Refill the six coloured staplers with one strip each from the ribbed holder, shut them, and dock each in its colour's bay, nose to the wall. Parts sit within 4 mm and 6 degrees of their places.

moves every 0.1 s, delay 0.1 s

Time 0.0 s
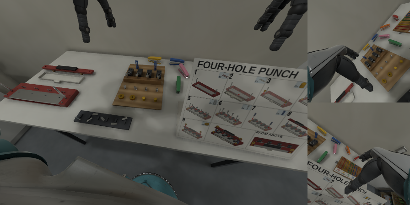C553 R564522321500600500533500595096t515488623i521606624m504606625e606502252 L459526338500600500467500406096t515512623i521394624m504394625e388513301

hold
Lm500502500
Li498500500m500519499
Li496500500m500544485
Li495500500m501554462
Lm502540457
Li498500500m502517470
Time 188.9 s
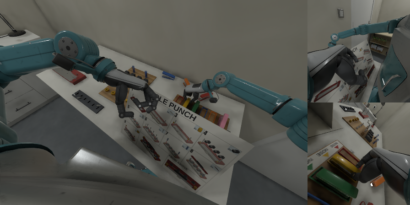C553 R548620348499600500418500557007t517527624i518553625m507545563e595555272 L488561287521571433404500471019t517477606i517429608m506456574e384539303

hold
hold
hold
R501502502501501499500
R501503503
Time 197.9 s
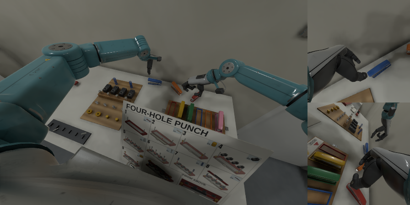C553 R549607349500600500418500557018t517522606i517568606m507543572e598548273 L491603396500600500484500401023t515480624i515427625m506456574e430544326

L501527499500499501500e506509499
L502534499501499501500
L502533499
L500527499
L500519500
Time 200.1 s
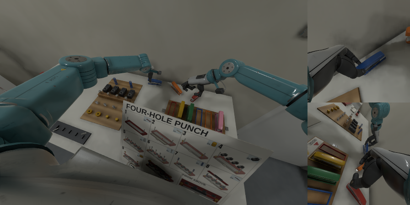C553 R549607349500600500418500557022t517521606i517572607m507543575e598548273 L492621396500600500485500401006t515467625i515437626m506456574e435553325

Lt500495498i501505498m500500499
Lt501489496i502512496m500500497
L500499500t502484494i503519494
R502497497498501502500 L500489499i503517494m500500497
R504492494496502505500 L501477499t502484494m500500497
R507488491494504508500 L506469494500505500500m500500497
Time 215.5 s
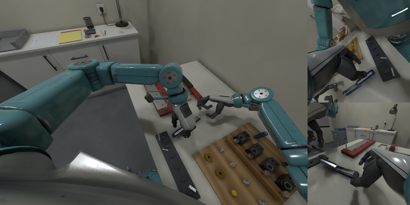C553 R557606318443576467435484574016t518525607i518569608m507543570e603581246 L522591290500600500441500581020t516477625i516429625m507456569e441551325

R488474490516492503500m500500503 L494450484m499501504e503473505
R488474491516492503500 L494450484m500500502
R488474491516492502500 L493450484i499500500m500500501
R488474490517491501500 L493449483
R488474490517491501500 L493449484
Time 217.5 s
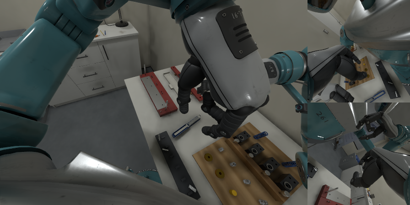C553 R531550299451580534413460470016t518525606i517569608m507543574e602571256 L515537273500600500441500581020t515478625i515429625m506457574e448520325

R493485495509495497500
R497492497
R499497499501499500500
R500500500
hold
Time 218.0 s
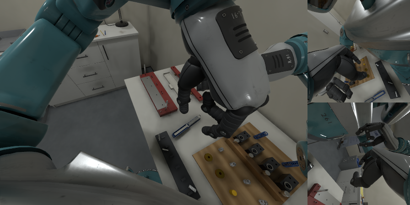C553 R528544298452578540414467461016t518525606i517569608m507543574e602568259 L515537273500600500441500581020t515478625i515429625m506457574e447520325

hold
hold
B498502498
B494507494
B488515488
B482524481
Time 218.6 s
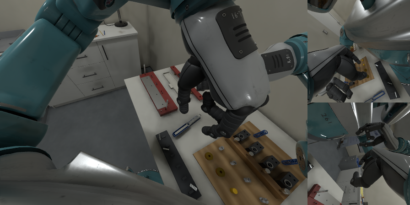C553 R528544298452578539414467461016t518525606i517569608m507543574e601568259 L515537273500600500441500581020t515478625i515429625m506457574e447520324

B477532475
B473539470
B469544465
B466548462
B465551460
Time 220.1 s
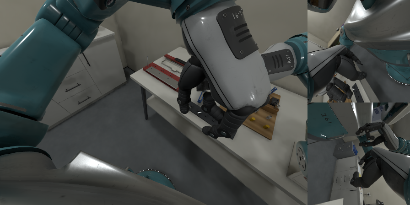C553 R529544298452578540414467461016t518525606i517569608m507543574e602568259 L515537273500600500441500581020t515478625i515429625m506457574e448520325

B495506494
B504503493
B516505481
B529509465
B540513451
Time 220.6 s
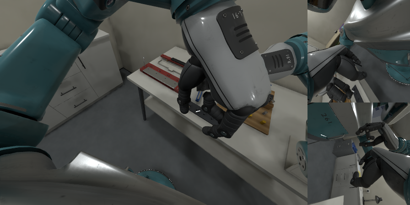C553 R529544298452578540414467461016t518525606i517569608m507543574e602568259 L515537273500600500441500581020t515478625i515429625m506457574e448520325

B548515440
B552516434
B553517433
B551516436
B545514442
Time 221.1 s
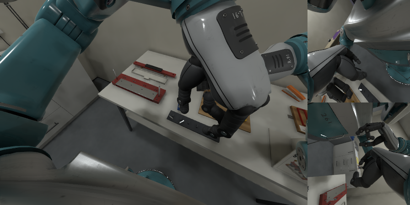C553 R529544298452578540414467461016t518525606i517569608m507543574e602568259 L515537273500600500441500581020t515478625i515429625m506457574e448520324

B537511453
B526508467
B514504482
hold
hold
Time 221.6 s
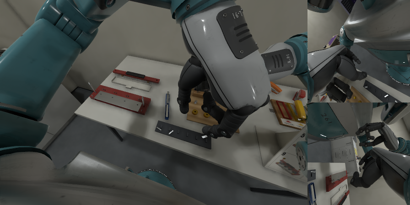C553 R529544298452578539414467461016t518525606i517569608m507543574e602568259 L515537273500600500441500581020t515478625i515429625m506457574e448520324

hold
hold
hold
hold
hold
R499510499502499499500t500503500i500498500
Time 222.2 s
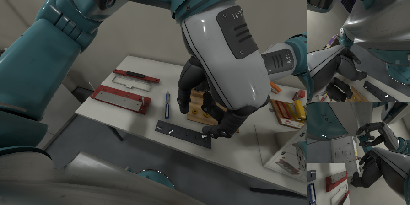C553 R529544298452578540414467461016t518525606i517569608m507543574e602568259 L515537273500600500441500581020t515478625i515429625m506457574e448520325

R497523498504498498500t500503499i500497499
R496535496505497498500t500502500i500498500
R495543495507496497500i500498499
R494548495508496497500t500504499i501495498m500500498
R494549495508496496500t500501500i500499500m500500501
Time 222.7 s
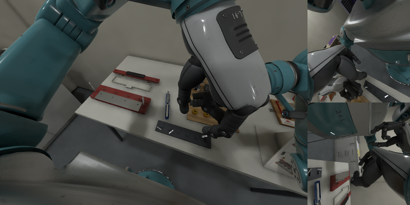C553 R527561296453576545415474454012t517528606i518566607m507543574e601580249 L515537273500600500441500581020t515478625i515429625m506457574e448520325

R494549495508496496500t500503499i500497500m499500500
R494549494508496496500t500500501i500501501m500500501
R494549494508497496500t500501500i500498500
R494549495508497496500t500499501i500501501
R494548495508496495500t500499500
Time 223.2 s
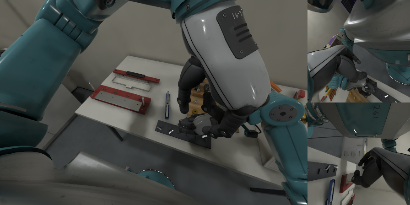C553 R523588294455572553417488445008t517530606i518563607m507543574e598591234 L515537273500600500441500581020t515478625i515429625m506457574e448520325

R495546495507496495500
R496537496506498497500
R497526497504499498500
R498514498502499498500
R499506499
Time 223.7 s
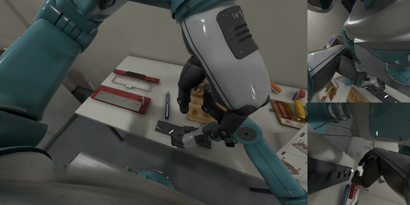C553 R521607292456569558420499440009t517529606i518564608m507543574e597595226 L515537273500600500441500581020t515478625i515429625m506457574e448520325

hold
R500500500
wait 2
Lt500493501i503492501
Lt502483496i503490501
Lt502481495i503490501
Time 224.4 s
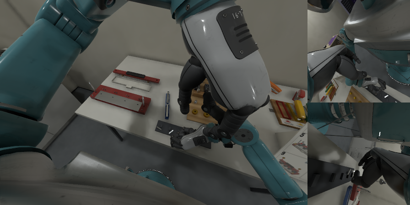C553 R521608292456569558420500440009t517529606i518564608m507543574e597595225 L515537273500600500441500581016t516471625i517422626m506457574e448520325

Lt503482494i504490500
Lt503483492i503490500
Lt503483491i502490499
Lt503484490i500493499
Lt503485489i500495500
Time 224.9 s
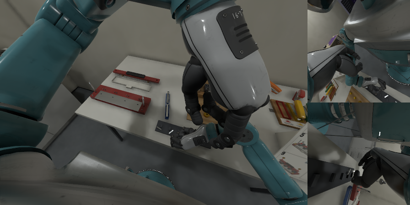C553 R521608292456569558420500440009t517529606i518564608m507543574e597595226 L515537273500600500441500581000t520443612i521407626m506457574e448520325

Lt503487489
Lt502489490i500498500
Lt502490491i500496499
Lt502490490
R499501501t500497500i500503500 Lt502490490
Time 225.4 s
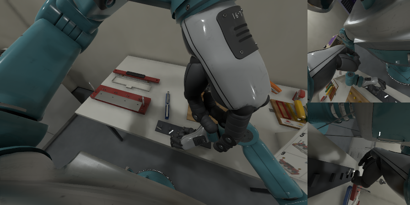C553 R521608292456569558420500440009t517529606i518564608m507543574e597595226 L515537273500600500441500581000t524425597i521402625m506456574e448520325

R495506506t499493501i499507500 Lt502493492i500499500
R491511512501501500500t499493500
R488516516 Lt501498497
R488519516500501500500 Li500499500
R492517510
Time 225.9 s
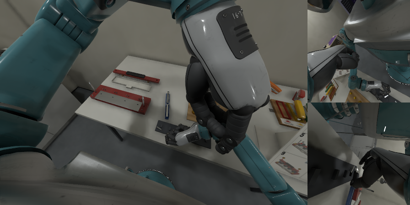C553 R516614298457568559419500441020t517522606i517571608m507543574e591598229 L515537273500600500441500581000t526419590i521399625m506456574e448520325

R497513503 Lt500498497
R500507500 Li500499500
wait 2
Rt501502500 Li500499500
Rt501505500
Li500499500
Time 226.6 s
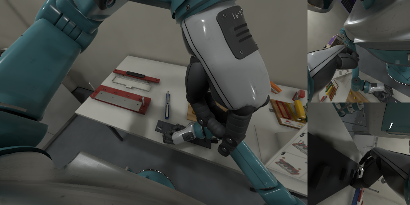C553 R515618299457568559419500441020t516523606i517572608m507543574e590599229 L515537273500600500441500581000t526418590i521395624m506456574e448520325

Li500499500
Li500498500
Rt501502500 Li500499500
Rt500498500i500498499
Rt500500499i500496499m500500499
R500499500m500500497
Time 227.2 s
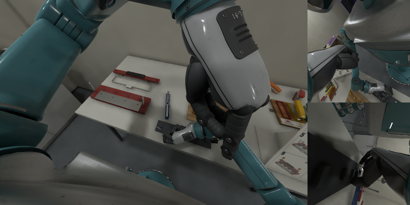C553 R515618299457568559419500441016t517526606i517571608m507543574e590599229 L515537273500600500441500581000t526418589i521391623m506456574e448520325

R500494501500500499500t501502500i501496499
R500489501499500498500t501502500i501496499m500500497
R500491500496498494500t501503500m500500497
Rt500501501i500498501m500500504
R500500500498499498500t500502501i500496501
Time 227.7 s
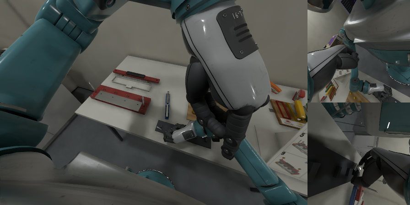C553 R516615299460572556420503440011t517529606i518566607m507543570e591597234 L515537273500600500441500581000t526418589i521391623m506456574e448520325

Rt500503501i500496501
Rt500503500i500495500
Rt500503500i500495500
Rt500503500i500495500
Rt500503500i500495500
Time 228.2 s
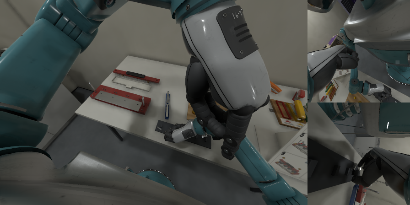C553 R516615299461573555420503440004t517532607i518559608m507543575e591597234 L515537273500600500441500581000t526418589i521391623m506456574e448520325

Rt500503500i500495500
Rt501503500i501495500
Rt501503500i501495500
Rt500503500
R500496500499500499500t500495500i499510500
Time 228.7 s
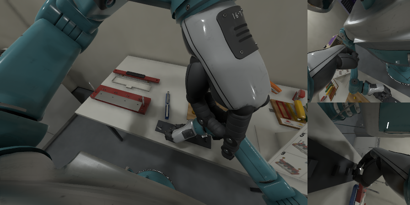C553 R516615299461573555420503440000t518537607i519552608m507543575e591597234 L515537273500600500441500581000t526418589i521391623m506456574e448520325

R501488499497500498500t499489500i498517500
R501484498494501496500t499486500i497518500
R502486497490501493500t499490500i498511499
R503489497486501491500
R503490497485501491500
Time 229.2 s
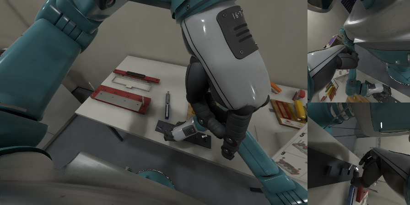C553 R517609297467582547420502440019t517523607i517571608m507543575e590593243 L515537273500600500441500581000t526418589i521391623m506456574e448520325

R502492496487501492500
R502494497491501494500
R501496498494501496500
hold
hold
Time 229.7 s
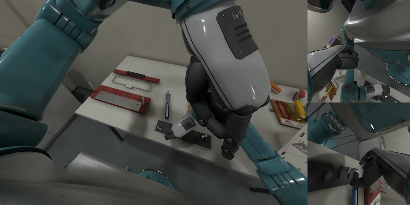C553 R518606295478592531419500442020t517523607i517572607m507543575e589589250 L515537273500600500441500581000t526418589i521391623m506456574e448520325

R500500500499500500500
hold
hold
R499504501503500502500
R498509502506500504500
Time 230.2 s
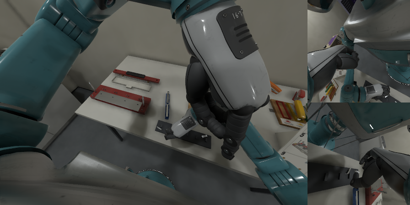C553 R518606295478593531419500442020t517522607i517572607m507543575e589590249 L515537273500600500441500581000t526418589i521391623m506456574e448520325

R497513503508500506500
R497516504509499507500
R497518504510499507500
R497518503509500506500
R498515501
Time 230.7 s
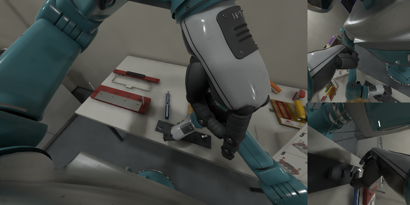C553 R516614298468584544419500441020t517522607i517572607m507543575e590595240 L515537273500600500441500581000t526418589i521391623m506456574e448520325

R499512500502500501500
R500507500
hold
hold
Rt501505500i501495501
hold
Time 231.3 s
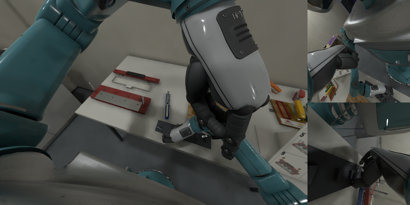C553 R515618298466582547419500441020t517523607i517572607m507543575e589596238 L515537273500600500441500581000t526418589i521391623m506456574e448520325

Ri501495500
Ri500494500
Ri500499500
Rt500502500
Rt500499499i501498499m500500499
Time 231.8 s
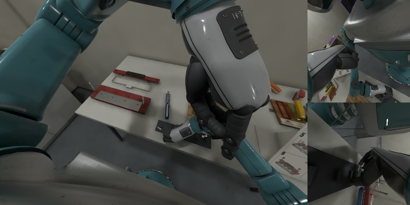C553 R515618298466582547419500441012t517527607i517566608m507543575e589596238 L515537273500600500441500581000t526418589i521391623m506456574e448520325

Rt500501499i501495498m500500497
R500497500499500500500t500499499i500496498
R501491500t500501500m500500497
R501489500497499497500t500502500i500498500m500500497
R501493500493498492500m500500497
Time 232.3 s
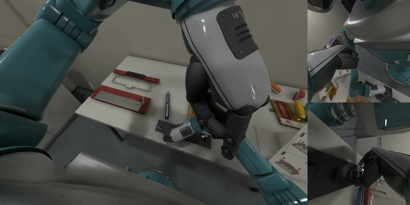C553 R516616298466582546419500441011t517527606i518564607m507543571e590595240 L515537273500600500441500581000t526418589i521391623m506456574e448520325

R500497500490497488500t500502499i500497500m500500497
R500500500488496487500
R500500500487496487500i501496499m500501498
R501499500487496487500i501496498
R501499500488495488500
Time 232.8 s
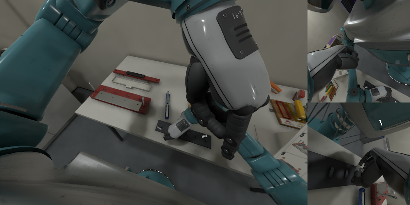C553 R517615297484595526424505435011t517528606i518564608m507544567e584588255 L515537273500600500441500581000t526418589i521391623m506456574e448520325

R501500500488495488500t500502499m500500499e489483526
R501500500487495488500e491478527
R501500500487496488500e490477526
R500500500487496488500m500500499e487478524
R500501500486495488500e484479522
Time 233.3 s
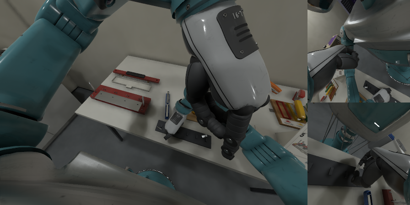C553 R518615296505600502431505428010t518529606i518564608m507544566e578578269 L515537273500600500441500581000t526418589i521391623m506456574e448520325

R501501500487496489500i500495498e483480520
R501501500488496491500e484482517
R501504500491497494500t500502499i501495498m500500499e487486512
R500509500495499496500e492493506
R500510500m500501499e497498502
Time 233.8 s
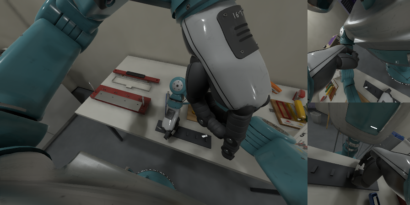C553 R519617295521596482437499422010t518529606i518564608m507544565e571570276 L515537273500600500441500581000t526418589i521391623m506456574e448520325

Rm500501499
R500501500
hold
hold
Rt500501499i500497499
Rt500500499i500499500
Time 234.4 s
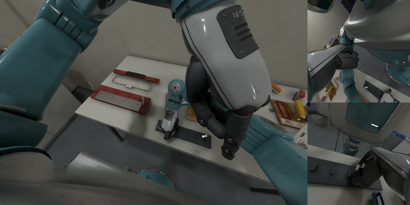C553 R519619295522596482437500423011t518529606i518564608m507545564e571570276 L515537273500600500441500581000t526418589i521391623m506456574e448520325

Rt500499500i500501500
Rt500498500i500502499
Rt500497500i500502499
Rt500497501i500503500
Rt499497500i499503500m500500501
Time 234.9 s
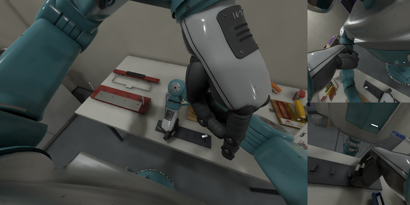C553 R519619295522596482437500423015t518526606i517567608m507545564e571570276 L515537273500600500441500581000t526418589i521391623m506456574e448520325

Rt499499500m500499505
R500495500i500501500m500498507
R500485500501500500500m500499507e506488504
R500482500502504500500m499500505e512485504
R500487500504510500500e517492498
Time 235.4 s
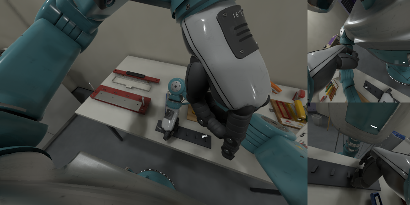C553 R519615295522596483436501423017t517524606i517569608m507543571e573566278 L515537273500600500441500581000t526418589i521391623m506456574e448520325

R500493500505515501500m500500502e520499493
R500496501506517501500
R501497501505517500500
R501497500505517500500
R500497500505517501500
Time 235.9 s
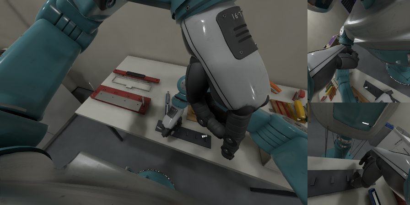C553 R519611295518597486417507444017t517524606i517569608m506543574e584566273 L515537273500600500441500581000t526418589i521391623m506456574e448520325

R500497500505517501500e516508487
R501497501505517501500
R501497501505517501500
R500497501504518502500
R500497500504518502500
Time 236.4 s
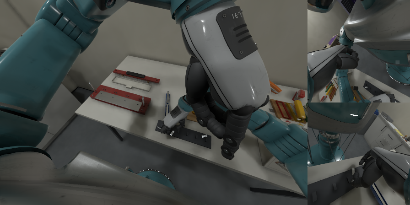C553 R519610296512599491404510475017t517524606i517569608m506543574e592569267 L515537273500600500441500581000t526418589i521391623m506456574e448520325

R501497500504517502500
R501497500504517502500
R500497501504517502500
R500497500503517502500
R501497500503517502500
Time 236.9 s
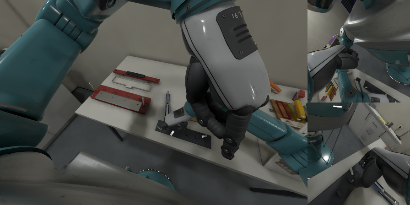C553 R519608296506600495401507508017t517524606i517569608m506543574e599571260 L515537273500600500441500581000t526418589i521391623m506456574e448520325

R501497501503517502500
R500497501503517502500
R500498500503518502500
R500498500503515503500
R500498500502511502500
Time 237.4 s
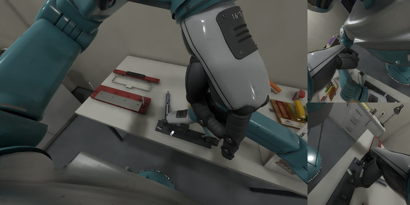C553 R519607297501600499408502540017t517524606i517569608m506543574e602574254 L515537273500600500441500581000t526418589i521391623m506456574e448520325

R500498500501507501500e503499498
R500500500500504500500
hold
hold
R500500500
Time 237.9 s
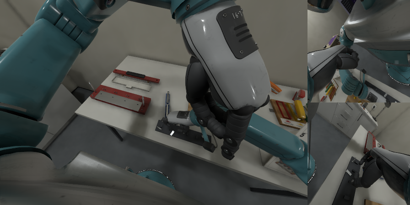C553 R519606297500600500412500548017t517524606i517569608m506543574e603573254 L515537273500600500441500581000t526418589i521391623m506456574e448520325

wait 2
R500507499500504500500t501505500i501495500
R499516498500508500500t500502499i500498499
R498522496500510501500t500501500i500498500
R499524496501511501500t500499500i500499500
R500522498501507500500t500501499i500497499m500500499
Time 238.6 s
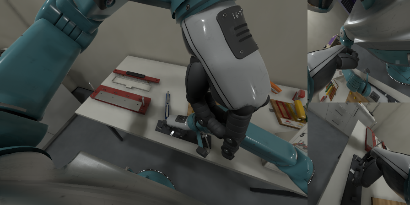C553 R518614295499600500420499560013t517526606i517566608m506543574e602579249 L515537273500600500441500581000t526418589i521391623m506456574e448520325

R500516499500503499500t500503500i500498500m500500501
R499508500t500502500i500498500m499500500
R500503500500500500500i500500501m500500501
Ri500499500
R500500500i500501500
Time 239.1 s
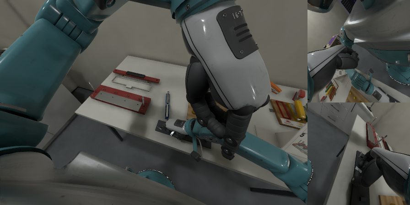C553 R518619295500600500421500562010t517529606i518564608m506543574e601581247 L515537273500600500441500581000t526418589i521391623m506456574e448520325

Rt500502500i500497500 Lt498500499
Rt500504500i500495500
Rt500504500
Rt501504500i501495500
Rt500503500i500495500
Rt500502500i500495500
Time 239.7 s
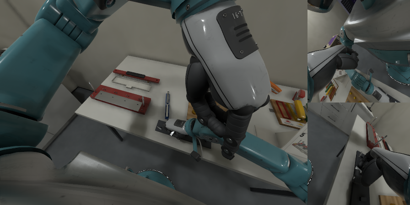C553 R518619295500600500421500562002t518533606i518558608m507543574e601581247 L515537273500600500441500581000t524419590i521391623m506456574e448520325

Rt500502500i501495500
Rt500503500i500499500
Rt500500499i500498498m500500499
Rt501502498i501497497m500500497
R500499500 L500501501500499500500
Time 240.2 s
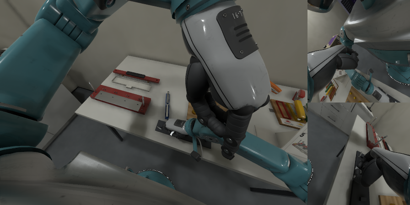C553 R518619295500600500421500562000t518534606i519555607m507543573e601581247 L515537273500600500441500581000t524419590i521391623m506456574e448520325

R500493500t501504498i501496498m500500497 L502506503500496500500
R502484500m500500497 L504513506500492500500
R509475501t500504498i500496499m500500497 L507520510500487499500
R519469502500501500500m500500497 L509525512501484499500
R533472502m500500497 L510527514501482499500
